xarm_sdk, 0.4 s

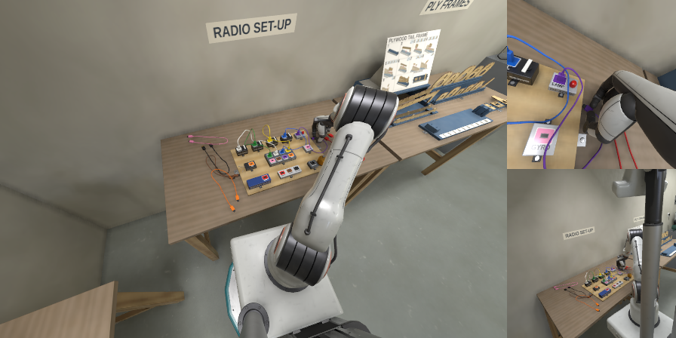R 632 -401 0, -10 5 -99, 97 -22 -11, 0, tips 24 52 154, 26 82 156, 9 62 94, -14 58 84, -30 58 76. Base. Camera 12 136 715, 57 -14 -81, -25 -97 0
arm.set_servo_cartesian([631.6, -400.8, 0.0, -173.6, -1.4, 77.3])
arm.set_gripper_position(0)
arm.move_thumb(24.4, 51.7, 153.9)
arm.move_index(26.1, 81.7, 155.6)
arm.move_middle(9.2, 62.4, 94.4)
arm.move_ring(-13.9, 58.5, 84.5)
arm.move_little(-30.5, 57.8, 75.9)
base.move(0.0, 0.0, 0.0)

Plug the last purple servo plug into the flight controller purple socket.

arm.set_servo_cartesian([630.5, -404.8, -1.0, -173.7, -1.6, 91.2])
arm.move_thumb(25.5, 57.8, 152.3)
arm.move_index(26.9, 77.3, 154.1)
arm.move_middle(9.2, 63.8, 89.5)
arm.move_ring(-14.8, 59.8, 80.2)
arm.move_little(-30.5, 59.0, 73.0)
base.move(0.1, -0.1, 0.0)
